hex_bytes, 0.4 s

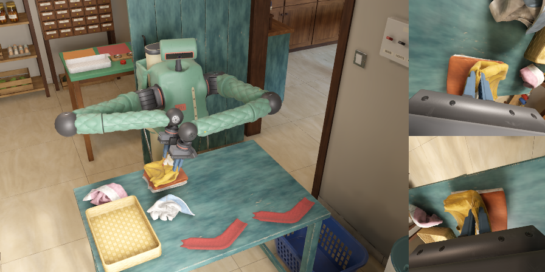R -200 1181 1675, -23 95 -20, 87 29 40, 9. L -144 1181 1564, -30 95 -8, -86 -30 -42, 8. Base. Camera 1282, 0 54 84, 100 1 0

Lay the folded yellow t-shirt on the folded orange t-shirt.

8108F38CD885803811F608067098CE77B805806F5F800800800
